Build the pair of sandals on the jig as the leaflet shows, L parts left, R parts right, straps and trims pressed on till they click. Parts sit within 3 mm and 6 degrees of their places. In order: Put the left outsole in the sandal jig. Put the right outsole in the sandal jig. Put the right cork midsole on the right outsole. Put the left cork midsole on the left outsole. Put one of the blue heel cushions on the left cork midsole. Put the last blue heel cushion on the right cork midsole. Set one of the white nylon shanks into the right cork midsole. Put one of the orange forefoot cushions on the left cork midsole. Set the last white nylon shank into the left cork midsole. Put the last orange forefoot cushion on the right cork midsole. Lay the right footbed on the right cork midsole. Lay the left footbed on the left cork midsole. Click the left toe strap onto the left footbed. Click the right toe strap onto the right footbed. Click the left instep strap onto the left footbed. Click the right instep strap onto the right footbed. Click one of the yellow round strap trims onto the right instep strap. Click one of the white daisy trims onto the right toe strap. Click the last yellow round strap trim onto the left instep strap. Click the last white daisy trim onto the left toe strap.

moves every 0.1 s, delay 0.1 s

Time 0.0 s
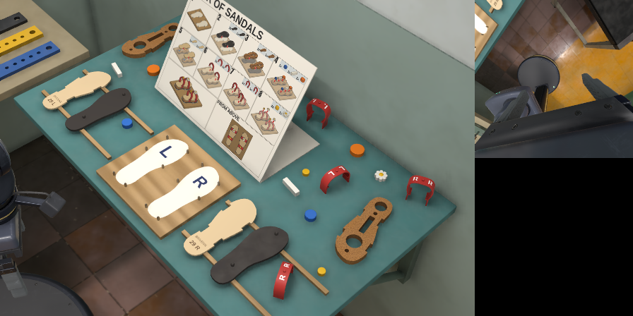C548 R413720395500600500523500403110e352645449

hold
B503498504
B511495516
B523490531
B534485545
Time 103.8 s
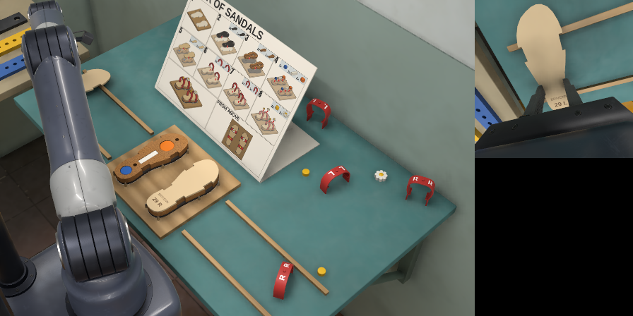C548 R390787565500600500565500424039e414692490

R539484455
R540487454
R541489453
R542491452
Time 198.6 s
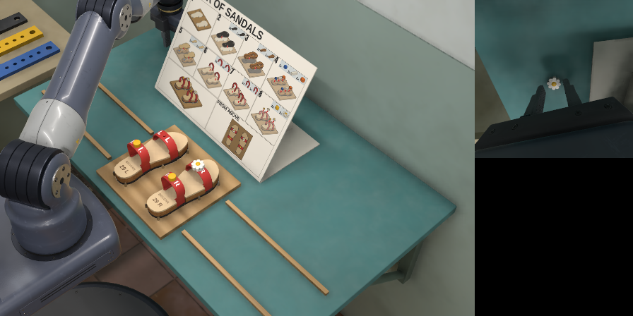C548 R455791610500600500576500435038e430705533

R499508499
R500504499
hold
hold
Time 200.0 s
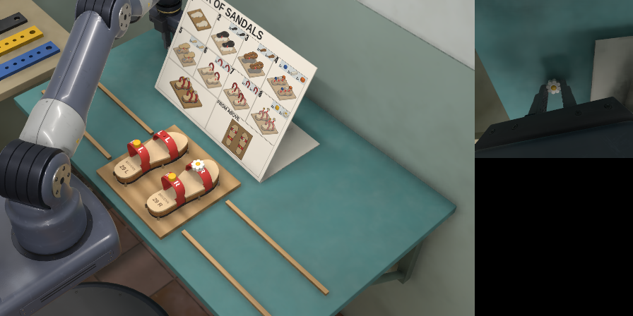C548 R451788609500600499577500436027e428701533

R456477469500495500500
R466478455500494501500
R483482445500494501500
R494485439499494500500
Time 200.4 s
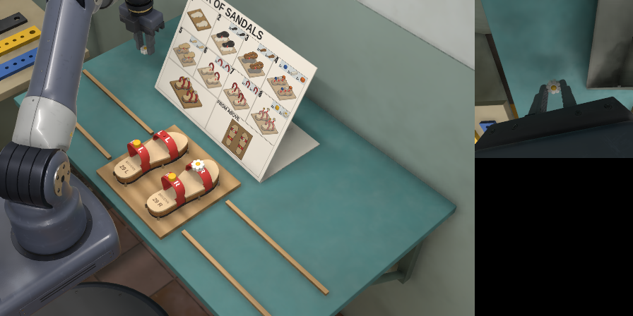C548 R436779591500600500582500443027e420678520

R504488439499494500500
R509490438499494500500
R514492438499494500500
R517493439500495500500
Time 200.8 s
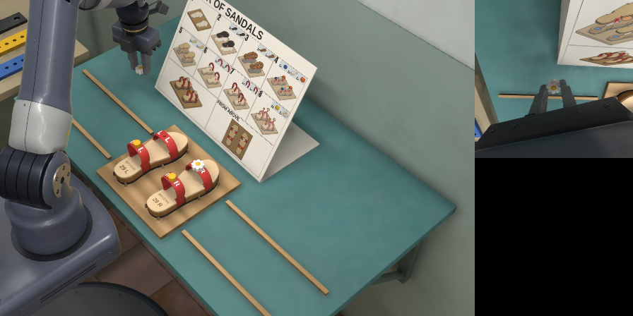C548 R438776568500600500587500450027e420665508

R520495440500496500500
R521496441
R522496442499499500500
R523496441
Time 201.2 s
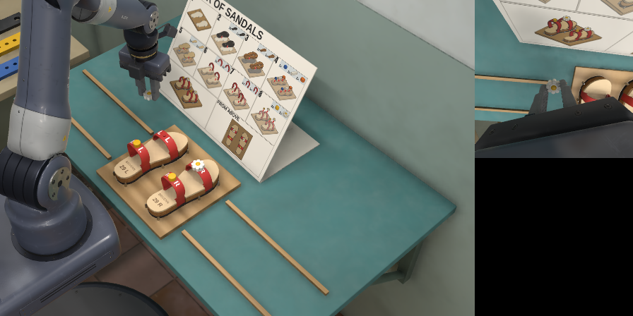C548 R447774539499600500589501455027e422654487

R523497441
R521499444
R514503460
R506506481
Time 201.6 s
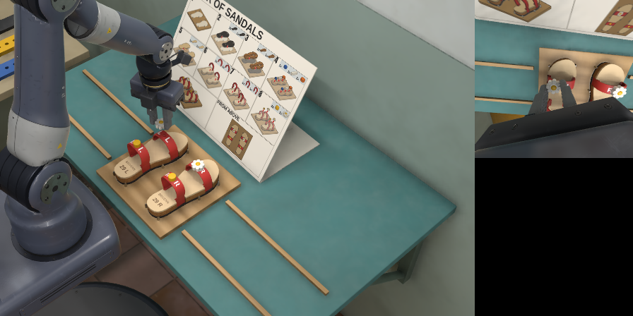C548 R455774517499600500589501454027e422650475

R502505493
hold
hold
hold
hold
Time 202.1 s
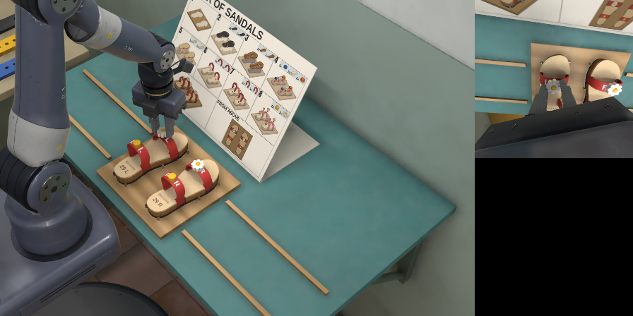C548 R455775515500600500589500455027e423650476

hold
R501501500
hold
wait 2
R501501500
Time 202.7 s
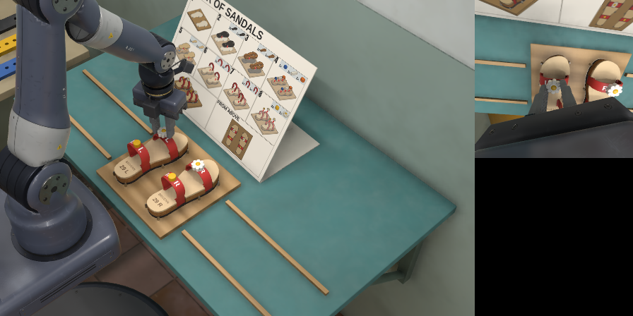C548 R455775515500600500589500455027e423650476

R502503500
R501504499
R500503499
R500503499
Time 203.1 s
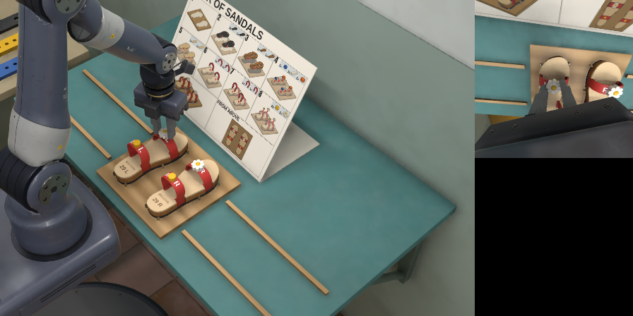C548 R456776516500600500589500455027e424650477

R500504499
R500505499
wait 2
R500502499
R500500499499500500500
hold
R499501499
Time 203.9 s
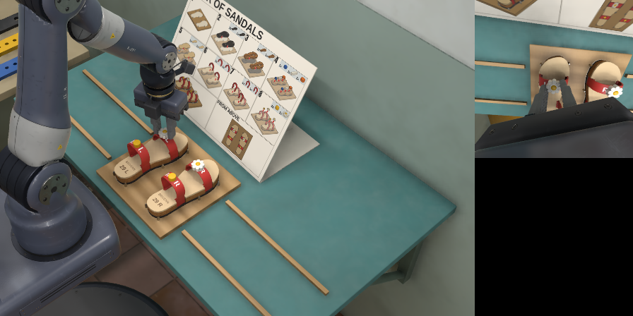C548 R456776516500600499589500455027e424651477

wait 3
R499502499
R499503499
R499504499
R499505499
hold
hold
R500502499
R500500499
R499500499
hold
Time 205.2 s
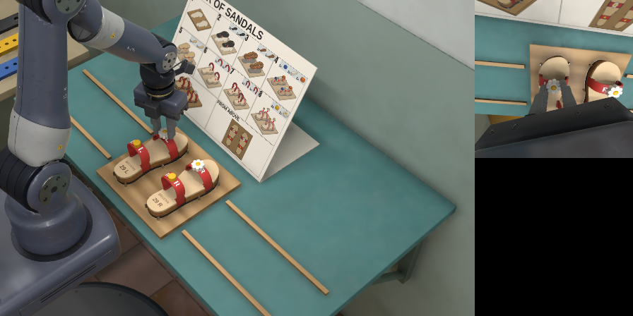C548 R456776516500600499589500455027e424651477

R499501499
R500501499
hold
R501500500
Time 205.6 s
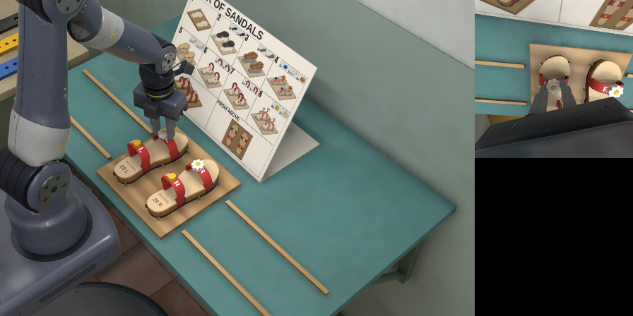C548 R456777515500600499589500455027e424651477

R500499500
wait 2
R499500499
R500500499
R500501499
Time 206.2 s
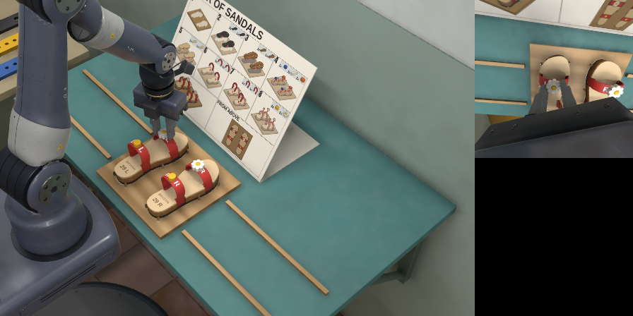C548 R455776515500600499589500455027e424651477

R500502500
R500503500
hold
hold
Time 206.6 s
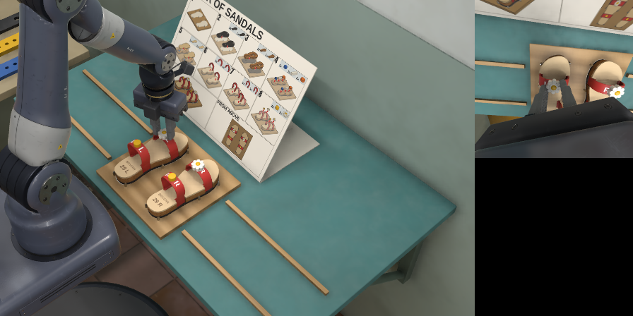C548 R455777515500600499589500455027e424651477

R500503499
R500505499
R500507499
R500508499
R500508499
R500507500
R500504500
R500501499
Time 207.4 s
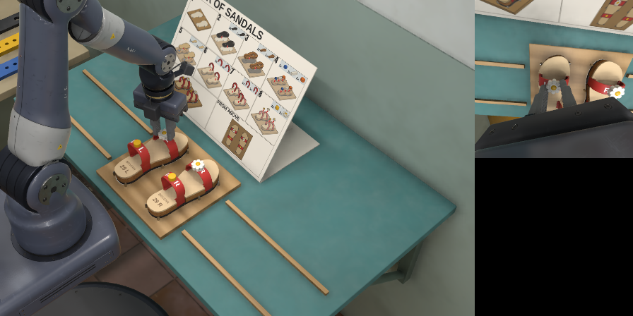C548 R456777515500600499589500455027e424651478

R500500499
hold
hold
R500500500500500500510
R500500500500500500508
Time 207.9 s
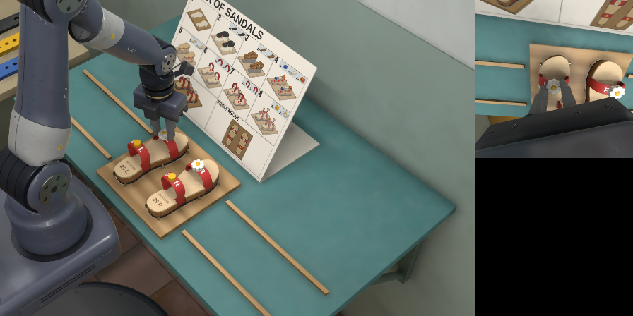C548 R456777515500600499589500455027e424651477

hold
R500500499
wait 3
R500490499
R499478499
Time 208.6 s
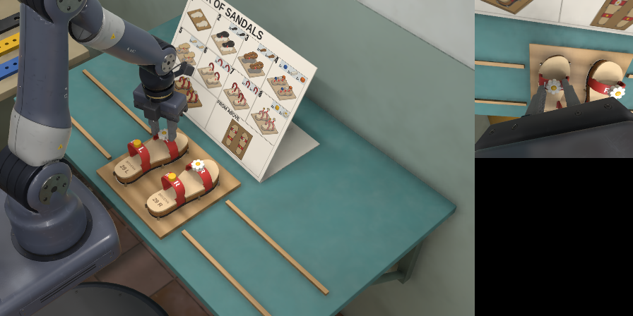C548 R455777515500600499589500455035e424651478

R495461495
R491453491500500500525
R491460491
R494476494
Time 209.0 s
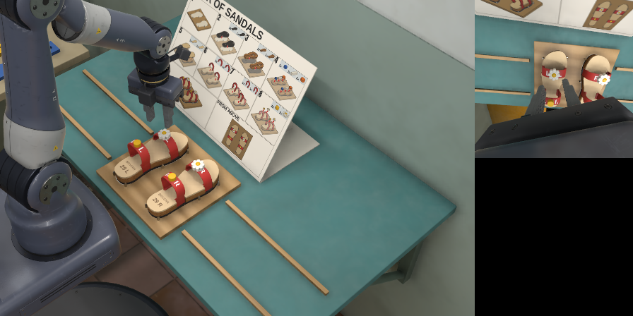C548 R453760513500600499589500455045e412646463

R498490497
hold
hold
R500500500
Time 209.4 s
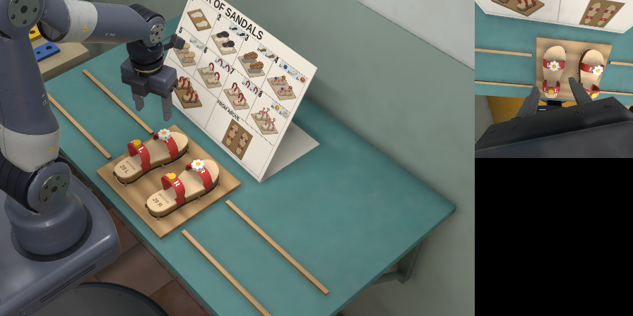C548 R452756512500600499589500455060e411645461

hold
hold
hold
hold
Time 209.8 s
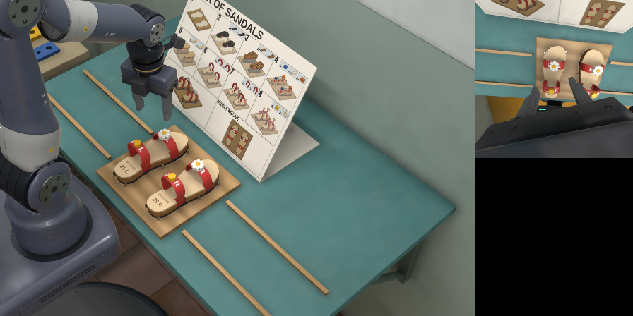C548 R452756512500600499589500455060e411645462

hold
hold
hold
hold
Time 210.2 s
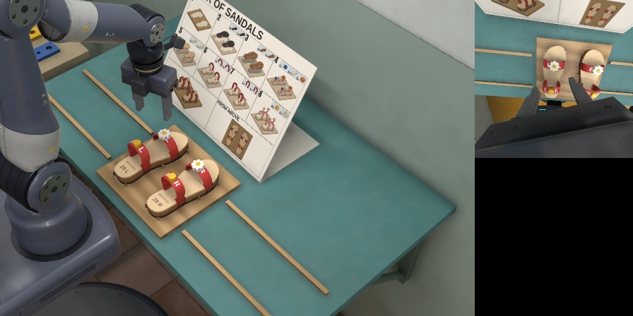C548 R452756512500600499589500455060e411645462

done
